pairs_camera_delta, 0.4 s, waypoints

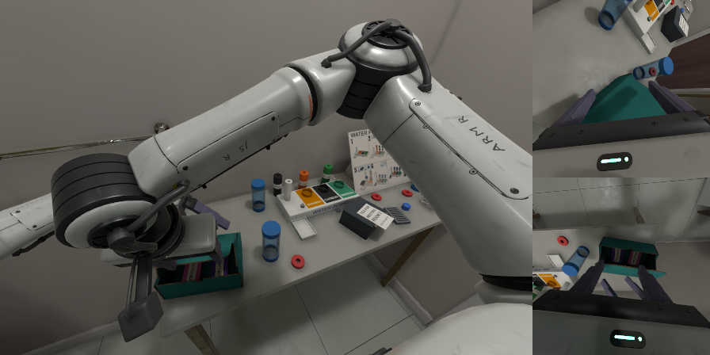R -143 166 360, -5 57 82, -99 9 -12, 80. L -169 153 541, 63 58 52, 76 -31 -57, 126. Base. Camera 560, 0 -82 -58

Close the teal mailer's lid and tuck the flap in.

R: position x=+0 y=+0 z=+2 rotation rx=+0.1 ry=-0.1 rz=+0.1 | L: position x=+1 y=+15 z=-5 rotation rx=-0.2 ry=-0.1 rz=+0.2 | base forward=+0 left=+0 turn_left=+0.0
